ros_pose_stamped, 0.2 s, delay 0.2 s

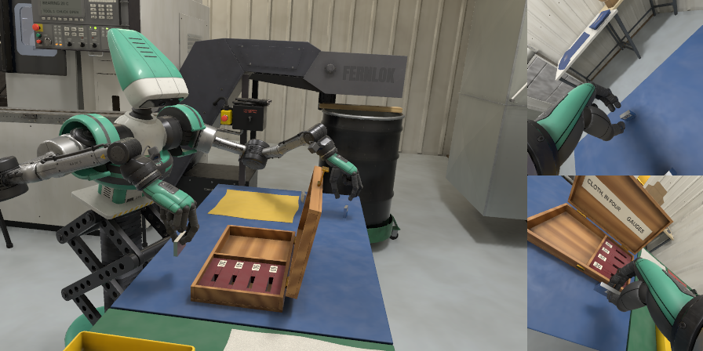R 554 -354 950, 5 2 -100, 94 34 5, 4, tips 16 36 124, 24 55 125, 7 56 125, -10 42 56, -22 42 51. L 721 257 921, 6 2 -100, -98 -17 -6, 28, tips 15 -25 124, 24 -68 125, 7 -68 125, -10 -40 66, -22 -39 59. Base. Camera 1131 -1030 1344, -47 84 -27, 87 50 5
right_pose: {position: {x: 0.5537, y: -0.3536, z: 0.9499}, orientation: {x: 0.574, y: 0.818, z: 0.023, w: 0.012}}
right_gripper: {position: 0.0042}
right_thumb: {thumb_x: 0.0155, thumb_y: 0.0359, thumb_z: 0.1238}
right_index: {index_x: 0.0242, index_y: 0.0546, index_z: 0.1252}
right_middle: {middle_x: 0.0066, middle_y: 0.0556, middle_z: 0.1247}
right_ring: {ring_x: -0.0105, ring_y: 0.0421, ring_z: 0.0560}
right_little: {little_x: -0.0219, little_y: 0.0415, little_z: 0.0509}
left_pose: {position: {x: 0.7215, y: 0.2574, z: 0.9211}, orientation: {x: -0.766, y: 0.642, z: -0.016, w: 0.026}}
left_gripper: {position: 0.0277}
left_thumb: {thumb_x: 0.0151, thumb_y: -0.0252, thumb_z: 0.1241}
left_index: {index_x: 0.0238, index_y: -0.0677, index_z: 0.1251}
left_middle: {middle_x: 0.0067, middle_y: -0.0681, middle_z: 0.1248}
left_ring: {ring_x: -0.0096, ring_y: -0.0405, ring_z: 0.0662}
left_little: {little_x: -0.0216, little_y: -0.0390, little_z: 0.0592}
base: {forward: 0.0000, left: 0.0000, turn_left: 0.000}

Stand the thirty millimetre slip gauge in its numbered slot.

right_pose: {position: {x: 0.5537, y: -0.3535, z: 0.9505}, orientation: {x: 0.574, y: 0.819, z: 0.023, w: 0.012}}
right_gripper: {position: 0.0000}
right_thumb: {thumb_x: 0.0164, thumb_y: 0.0502, thumb_z: 0.1191}
right_index: {index_x: 0.0223, index_y: 0.0477, index_z: 0.1224}
right_middle: {middle_x: 0.0060, middle_y: 0.0503, middle_z: 0.1221}
right_ring: {ring_x: -0.0102, ring_y: 0.0420, ring_z: 0.0560}
right_little: {little_x: -0.0215, little_y: 0.0415, little_z: 0.0509}
left_pose: {position: {x: 0.7251, y: 0.2567, z: 0.9058}, orientation: {x: -0.766, y: 0.642, z: -0.016, w: 0.026}}
left_gripper: {position: 0.0278}
left_thumb: {thumb_x: 0.0152, thumb_y: -0.0254, thumb_z: 0.1245}
left_index: {index_x: 0.0237, index_y: -0.0678, index_z: 0.1251}
left_middle: {middle_x: 0.0068, middle_y: -0.0682, middle_z: 0.1249}
left_ring: {ring_x: -0.0096, ring_y: -0.0405, ring_z: 0.0664}
left_little: {little_x: -0.0215, little_y: -0.0389, little_z: 0.0591}
